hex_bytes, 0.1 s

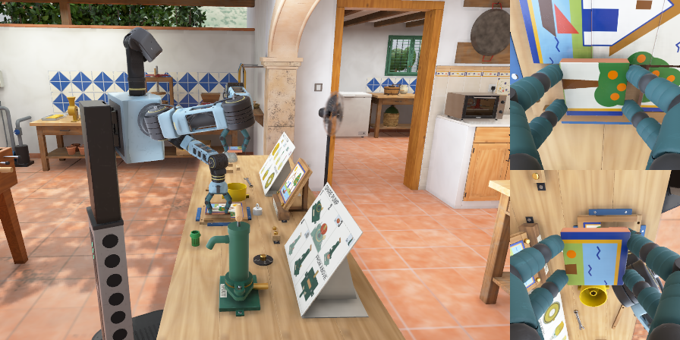R -76 349 1490, 0 100 0, -100 0 -7, 52, tips 19 -34 131, 19 35 131, -19 34 131, -19 -34 131. L -156 657 1587, -1 100 0, 100 1 8, 52, tips 18 34 131, 19 -35 131, -19 -34 131, -19 34 131. Base. Camera 706, 0 29 96, 100 -1 0

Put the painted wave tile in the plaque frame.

800800800800800800A9D8008008008008008008008008008008008007FA8048057FB7F6801AAA800800800800800800800800800800800800800800800
